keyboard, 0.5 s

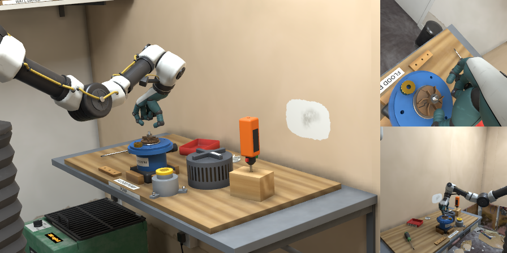R -162 458 1948, 0 100 0, -74 0 67, 30, tips 16 15 108, 16 78 108, 6 44 74, -10 40 66, -21 39 60. Base. Camera 640, -2 23 97, 100 7 0

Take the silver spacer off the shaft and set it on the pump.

> f17 x11 thumb 0 6 0 index 0 -7 1
